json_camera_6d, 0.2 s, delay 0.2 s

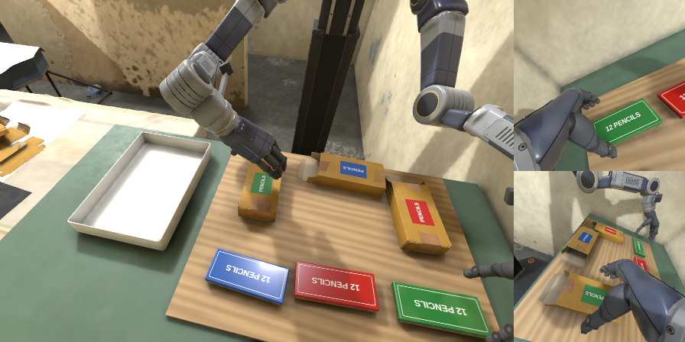R 1 -31 599, 3 45 89, 95 26 -17, 96, tips 15 -12 123, 21 106 124, 4 106 125, -13 107 122, -28 104 102. L 389 229 432, -28 61 74, 17 -73 67, 92, tips 15 7 124, 21 -100 125, 4 -101 125, -12 -101 122, -28 -101 104. Base. Camera 547, 3 -68 -74
{"right": {"position": [0.001, -0.031, 0.599], "rotation": [0.312, -0.852, 0.420, 0.949, 0.263, -0.171], "gripper": 0.096, "thumb": [0.015, -0.012, 0.123], "index": [0.021, 0.106, 0.124], "middle": [0.004, 0.106, 0.125], "ring": [-0.013, 0.107, 0.122], "little": [-0.028, 0.104, 0.102]}, "left": {"position": [0.389, 0.229, 0.432], "rotation": [-0.945, -0.310, -0.101, 0.167, -0.726, 0.667], "gripper": 0.092, "thumb": [0.015, 0.007, 0.124], "index": [0.021, -0.100, 0.125], "middle": [0.004, -0.101, 0.125], "ring": [-0.012, -0.101, 0.122], "little": [-0.028, -0.101, 0.104]}, "base": [0.000, 0.000, 0.000]}

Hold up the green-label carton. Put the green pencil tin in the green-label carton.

{"right": {"position": [0.018, 0.011, 0.610], "rotation": [0.169, -0.889, 0.426, 0.985, 0.143, -0.094], "gripper": 0.096, "thumb": [0.015, -0.012, 0.123], "index": [0.021, 0.106, 0.124], "middle": [0.004, 0.106, 0.125], "ring": [-0.013, 0.107, 0.122], "little": [-0.028, 0.104, 0.102]}, "left": {"position": [0.388, 0.232, 0.438], "rotation": [-0.945, -0.311, -0.099, 0.167, -0.722, 0.672], "gripper": 0.092, "thumb": [0.015, 0.007, 0.124], "index": [0.021, -0.100, 0.125], "middle": [0.004, -0.101, 0.125], "ring": [-0.012, -0.101, 0.122], "little": [-0.028, -0.102, 0.104]}, "base": [0.000, 0.000, 0.000]}
